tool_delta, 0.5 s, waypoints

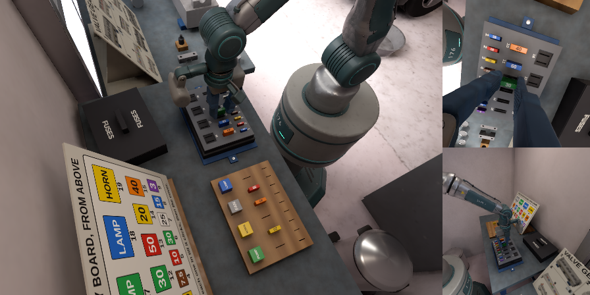R 26 586 434, 0 100 0, -92 0 -39, 28. Camera 1524, 6 88 48, 100 -7 0

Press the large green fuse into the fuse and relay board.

R500500515500500500489
